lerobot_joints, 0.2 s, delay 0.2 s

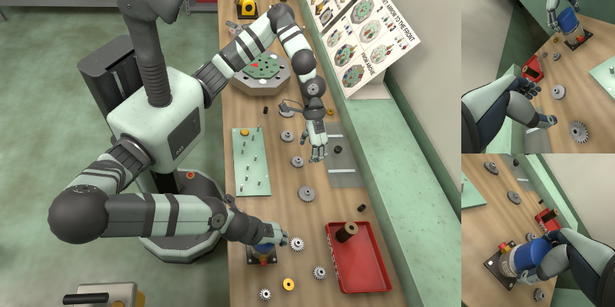R joints 148 32 34 117 22 -11 -46, 483 -117 104, -1 -1 -100, 76 66 -1, 71, tips 13 -3 104, 18 81 105, 4 81 105, -11 81 102. L joints 147 53 52 118 48 -17 -58, 466 183 151, -1 0 -100, -78 63 0, 56, tips 12 -5 104, 17 -73 105, 3 -74 105, -10 -74 102. Torso joints 588. Base. Camera 504 -369 845, -28 49 -83, 84 54 4
{"right_j1.pos": 148.2, "right_j2.pos": 31.6, "right_j3.pos": 34.2, "right_j4.pos": 117.5, "right_j5.pos": 22.3, "right_j6.pos": -10.5, "right_j7.pos": -46.0, "right_grip.pos": 88, "right_thumb_x.pos": 13.0, "right_thumb_y.pos": -2.9, "right_thumb_z.pos": 104.4, "right_index_x.pos": 17.8, "right_index_y.pos": 81.0, "right_index_z.pos": 105.5, "right_middle_x.pos": 3.7, "right_middle_y.pos": 80.7, "right_middle_z.pos": 104.9, "right_ring_x.pos": -10.9, "right_ring_y.pos": 81.5, "right_ring_z.pos": 102.1, "left_j1.pos": 146.9, "left_j2.pos": 52.9, "left_j3.pos": 52.3, "left_j4.pos": 117.5, "left_j5.pos": 48.5, "left_j6.pos": -17.2, "left_j7.pos": -57.5, "left_grip.pos": 70, "left_thumb_x.pos": 12.5, "left_thumb_y.pos": -4.9, "left_thumb_z.pos": 104.1, "left_index_x.pos": 17.5, "left_index_y.pos": -73.3, "left_index_z.pos": 105.4, "left_middle_x.pos": 3.2, "left_middle_y.pos": -73.7, "left_middle_z.pos": 105.4, "left_ring_x.pos": -10.4, "left_ring_y.pos": -74.1, "left_ring_z.pos": 102.5, "t1.pos": 587.7, "forward.pos": 0.0, "left.pos": 0.0, "turn_left.pos": 0.0}

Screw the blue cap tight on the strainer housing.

{"right_j1.pos": 138.2, "right_j2.pos": 27.8, "right_j3.pos": 30.1, "right_j4.pos": 95.2, "right_j5.pos": 4.3, "right_j6.pos": -53.2, "right_j7.pos": -93.3, "right_grip.pos": 89, "right_thumb_x.pos": 13.1, "right_thumb_y.pos": -3.5, "right_thumb_z.pos": 104.5, "right_index_x.pos": 17.8, "right_index_y.pos": 81.0, "right_index_z.pos": 105.4, "right_middle_x.pos": 3.7, "right_middle_y.pos": 80.8, "right_middle_z.pos": 104.8, "right_ring_x.pos": -10.9, "right_ring_y.pos": 81.6, "right_ring_z.pos": 102.1, "left_j1.pos": 146.9, "left_j2.pos": 52.9, "left_j3.pos": 52.2, "left_j4.pos": 117.5, "left_j5.pos": 48.5, "left_j6.pos": -17.2, "left_j7.pos": -57.5, "left_grip.pos": 70, "left_thumb_x.pos": 12.5, "left_thumb_y.pos": -4.6, "left_thumb_z.pos": 104.1, "left_index_x.pos": 17.4, "left_index_y.pos": -73.5, "left_index_z.pos": 105.4, "left_middle_x.pos": 3.2, "left_middle_y.pos": -73.9, "left_middle_z.pos": 105.4, "left_ring_x.pos": -10.4, "left_ring_y.pos": -74.3, "left_ring_z.pos": 102.5, "t1.pos": 587.8, "forward.pos": 0.1, "left.pos": 0.1, "turn_left.pos": 0.0}
